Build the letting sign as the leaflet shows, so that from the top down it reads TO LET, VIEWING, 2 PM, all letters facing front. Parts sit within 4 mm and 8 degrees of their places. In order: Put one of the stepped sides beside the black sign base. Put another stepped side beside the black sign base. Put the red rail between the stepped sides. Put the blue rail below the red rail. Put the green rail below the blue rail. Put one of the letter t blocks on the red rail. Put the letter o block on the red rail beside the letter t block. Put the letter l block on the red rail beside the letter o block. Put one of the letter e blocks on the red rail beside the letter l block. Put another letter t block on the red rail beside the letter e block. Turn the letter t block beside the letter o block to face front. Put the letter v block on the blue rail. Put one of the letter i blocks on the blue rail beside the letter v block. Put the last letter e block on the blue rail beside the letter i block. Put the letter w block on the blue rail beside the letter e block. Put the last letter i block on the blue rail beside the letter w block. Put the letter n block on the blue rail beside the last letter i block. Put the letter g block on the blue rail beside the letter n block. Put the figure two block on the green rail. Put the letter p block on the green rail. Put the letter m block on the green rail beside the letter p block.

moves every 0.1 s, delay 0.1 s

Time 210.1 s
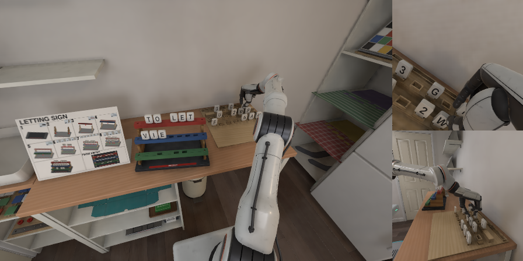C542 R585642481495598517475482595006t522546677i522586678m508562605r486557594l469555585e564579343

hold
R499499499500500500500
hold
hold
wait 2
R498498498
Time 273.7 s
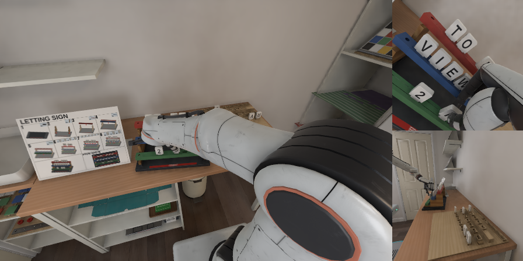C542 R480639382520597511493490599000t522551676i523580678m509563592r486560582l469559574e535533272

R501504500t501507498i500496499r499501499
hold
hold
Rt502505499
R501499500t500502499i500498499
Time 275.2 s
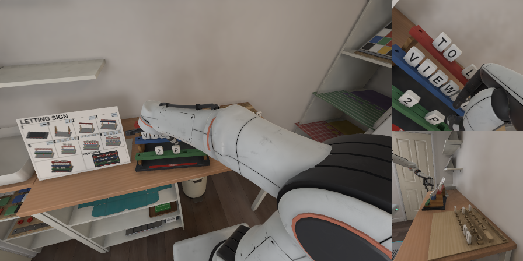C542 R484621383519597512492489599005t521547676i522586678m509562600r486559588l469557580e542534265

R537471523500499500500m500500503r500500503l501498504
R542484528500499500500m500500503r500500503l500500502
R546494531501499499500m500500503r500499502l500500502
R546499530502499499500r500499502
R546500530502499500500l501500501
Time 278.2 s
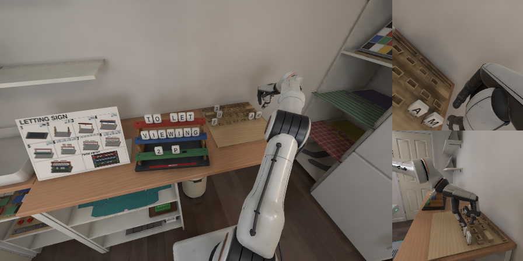C542 R614640474515597521476483596005t521547676i522586678m509562605r486557594l470556585e570575338

R499516499
hold
hold
hold
hold
hold
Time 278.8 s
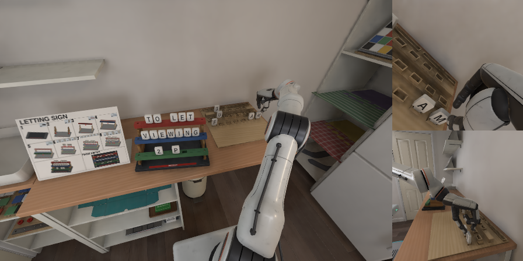C542 R614645474516596522476482595005t521547676i522586678m509562605r486557594l470556585e570575338

R498499498
R497498498
hold
hold
hold
R499511499t500504500i500495500
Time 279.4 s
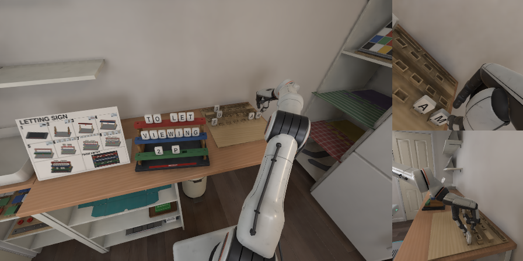C542 R613644474516596522476482595005t521547676i522586678m509562605r486557594l470556585e570574337

R499522500500499500500
R499523500t500504500i500495500
R500512499t500504500i501495500
R499503498t500501499i500497499
R499501498t501504499i501494498m500500496r500500496l500500497
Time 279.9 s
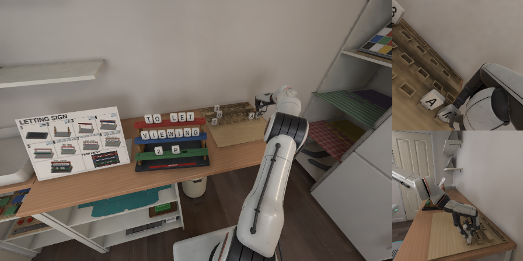C542 R613653474515596522475482595000t521551677i523581679m509562605r486557594l470556585e571577339

Rt501505498l501500496
Rt501507498m500500495r500500496
Rm500500495r500500496l501501496
Ri501495499r500500496
Rt501505499m500500496r500501496l501501497
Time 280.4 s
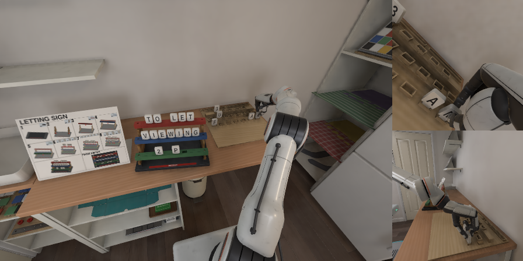C542 R613653474515596522475482595000t521552676i523580678m509562599r486557588l470556580e571577339

R499497499i501494498m500500496r500501496l500501497
R499489499
R498477499499501499500m500500496r500501497l500501497
R493464495498502496500
R485457491497502494500m500501497r499502498l500501498
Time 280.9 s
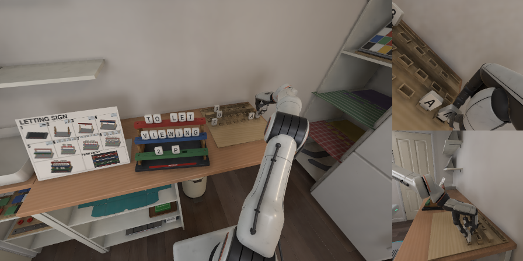C542 R613647474517596521476483596000t522551676i523580678m509563593r486558583l470558575e569573337

R473459483496503493500
R464466477496503493500
R458473472496503492500
R456480470496503493500
R454485469496503494500
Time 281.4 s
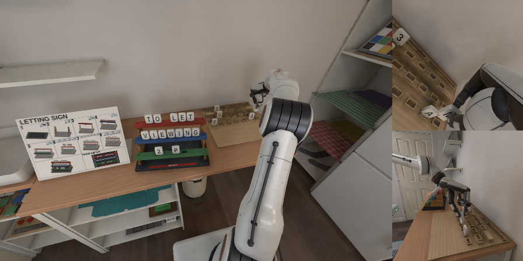C542 R597629463530594515480491598000t522551676i523580678m509564592r486560581l469559574e554553323

R453488469495503494500
R453488468495503494500
R453487468496503495500
R455486468496503496500
R456487468496503497500
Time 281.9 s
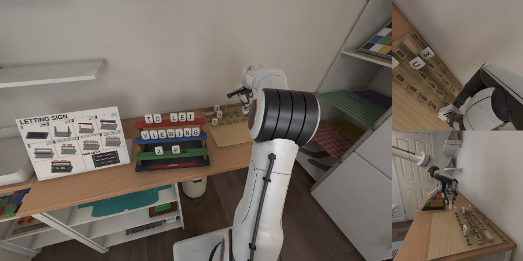C542 R574622446540591508485498599000t522551676i523580678m509564592r486560581l469559574e541541307

R455486467497502498500
R455485467497502498500
R456485467498502499500
R457486468498502500500
R457487467498502501500
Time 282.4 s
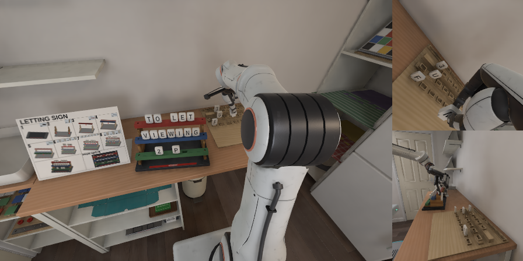C542 R551615429544590504489500599000t522551676i523580678m509564592r486560581l469559574e535535290

R457488466499501502500
R457489466500501502500
R457491466500501503500
R456493465500501504500
R457495464501500504500
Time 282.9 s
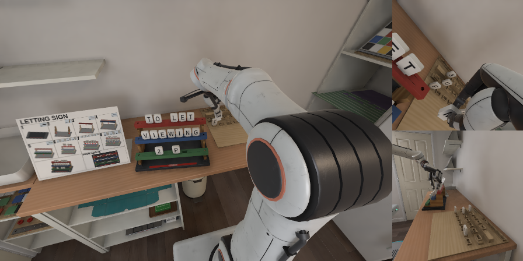C542 R527609411541591505491498600000t522551676i523580678m509564592r486560581l469559574e535533275

R458497465501500505500
R458500465501500506500
R457505465502500506500
R460513466503499506500t501507498i500496499
R465524469503499507500
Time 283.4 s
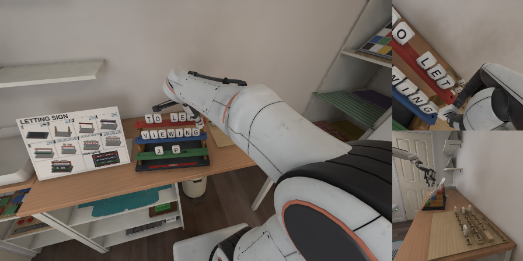C542 R504609393533594511491491599000t522551676i523580678m509564592r486560581l469559574e541534263

R470534472503499507500
R479542480503498507500
R488546487502498507500
R495541493502498506500
R499530496501499505500
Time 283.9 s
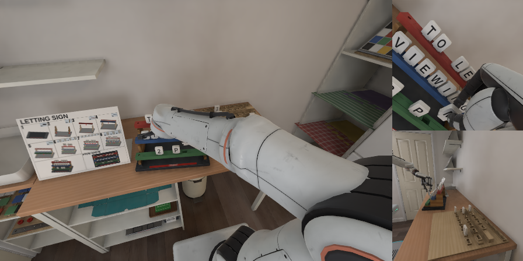C542 R491629383522596518490484598000t522551676i523581678m509564591r486560581l469559574e543534262

R500516498500499503500
R501506499
hold
hold
hold
